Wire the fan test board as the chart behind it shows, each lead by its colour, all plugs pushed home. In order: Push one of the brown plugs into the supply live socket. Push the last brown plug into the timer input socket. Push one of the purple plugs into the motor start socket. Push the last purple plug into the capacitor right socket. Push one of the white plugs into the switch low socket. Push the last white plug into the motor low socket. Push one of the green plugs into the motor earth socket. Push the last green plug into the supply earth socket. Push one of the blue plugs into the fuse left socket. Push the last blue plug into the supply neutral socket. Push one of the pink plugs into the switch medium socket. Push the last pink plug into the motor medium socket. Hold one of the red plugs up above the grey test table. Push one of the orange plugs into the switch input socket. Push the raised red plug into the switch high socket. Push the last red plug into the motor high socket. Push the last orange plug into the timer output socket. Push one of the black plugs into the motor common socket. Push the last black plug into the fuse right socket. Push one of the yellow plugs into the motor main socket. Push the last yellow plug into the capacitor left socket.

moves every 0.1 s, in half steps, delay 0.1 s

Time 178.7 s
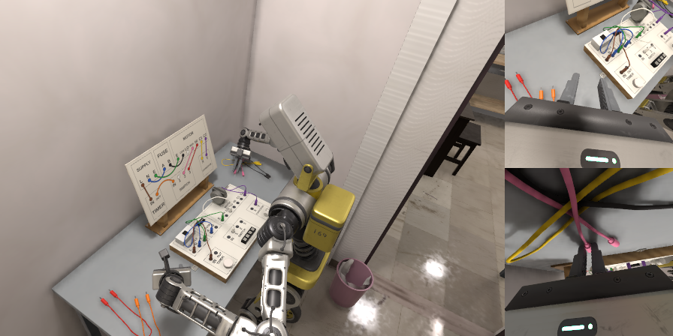C539 R511779574480572433596500471010e568714562 L464738396486566574598500519036e538701327

R500482500
R500466500
R501452502503498501500
R503438505507492501500e526458522
R505428509511486499500
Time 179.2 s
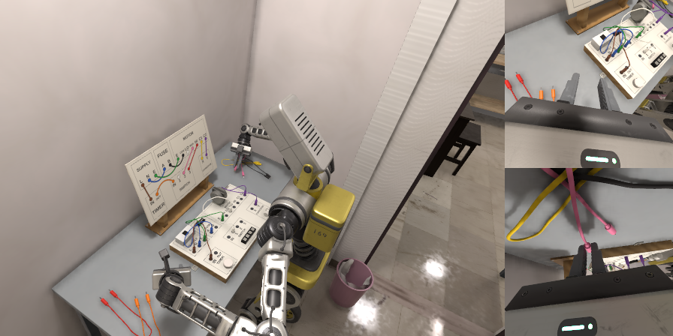C539 R511769575482574435596501474010e574708566 L464738396486566574598500519036e538701327

R511422515519480496500
R513420520525474495500
R513416523530468497500
R514416524533466498500
R514416524531466499500
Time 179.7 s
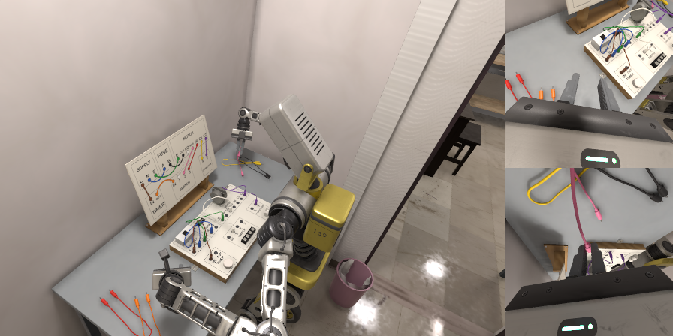C539 R514747580498588452600502498010e577694569 L464738396486566574598500519036e538701327

R512418525532466500500e505446502
R510416526532466505500e513446502
R510416526531466506500
R508416527532468507500
R507414528531468510500
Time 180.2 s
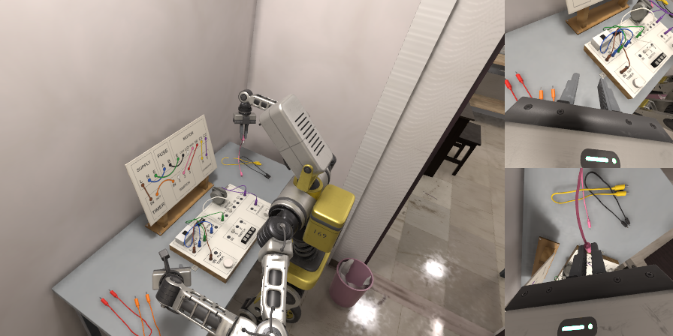C539 R517725587505598480596501529010e580681569 L464738396486566574598500519036e538701327

R506414527530466513500
R506414527530466513500
R505412525528466514500
R505412525528466517500e529466498
R503412526527466519500
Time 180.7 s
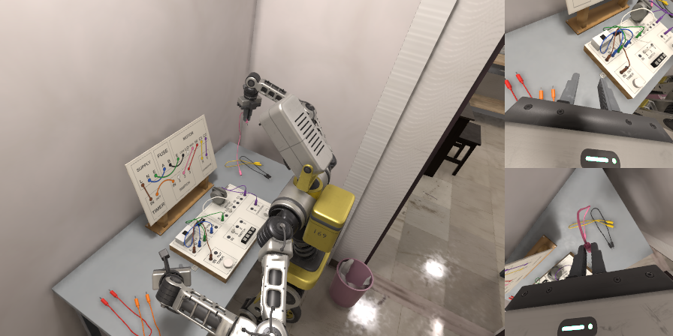C539 R518701594493600507582501558010e586672569 L464738396486566574598500518036e538701327

R502412524525468520500
R501412522524468523500
R501412522523466524500
R501410522521466525500
R500408521519468526500
